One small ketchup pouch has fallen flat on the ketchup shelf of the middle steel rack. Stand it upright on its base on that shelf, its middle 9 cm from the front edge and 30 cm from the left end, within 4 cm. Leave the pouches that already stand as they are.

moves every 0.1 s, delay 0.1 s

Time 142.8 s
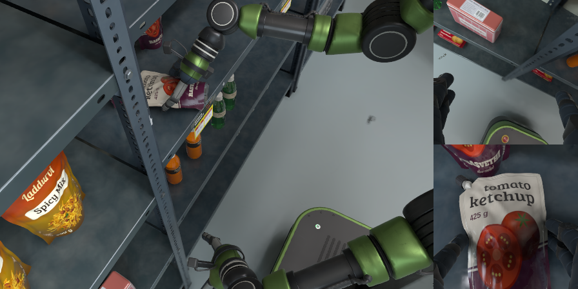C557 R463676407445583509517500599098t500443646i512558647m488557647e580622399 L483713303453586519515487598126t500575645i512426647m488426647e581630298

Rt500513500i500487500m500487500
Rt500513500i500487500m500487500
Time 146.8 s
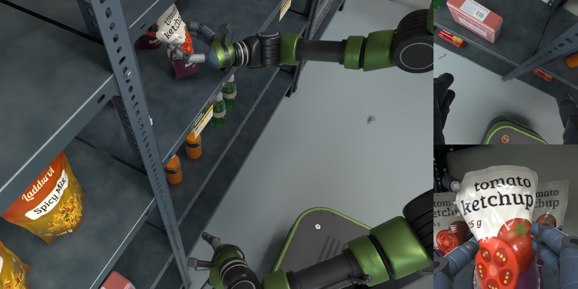C557 R468654430406485531532500595043t500469645i512530646m488529647e600629398 L483713303453586519515487598126t500575645i512426647m488426647e581630298

R502498502501501503500i500495499
hold
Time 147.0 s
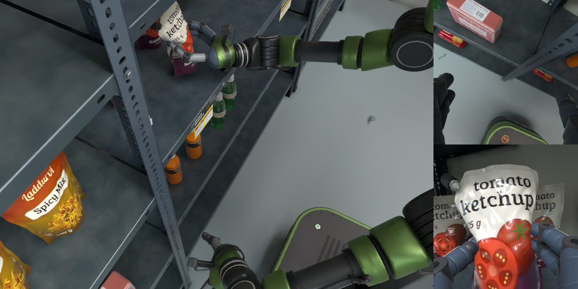C557 R468654431407481532532500595044t500468645i512530646m488529647e599629399 L483713303453586519515487598126t500575645i512426647m488426647e581630298

Rt500509498i500494499m500491498
Rt500510498i500493499
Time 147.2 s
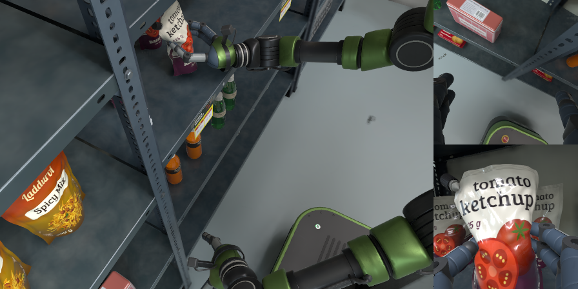C557 R468654431407481532533500595044t500468645i512530646m488529647e598629399 L483713303453586519515487598126t500575645i512426647m488426647e581630298

Rm500490498
hold
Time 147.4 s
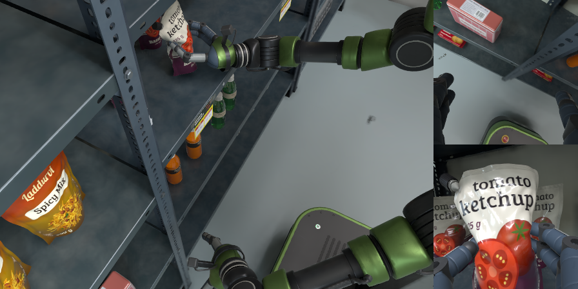C557 R468654431407481532533500595044t500469645i512530646m488529647e598629399 L483713303453586519515487598126t500575645i512426647m488426647e581630298

R501499499
R502501499t500509498
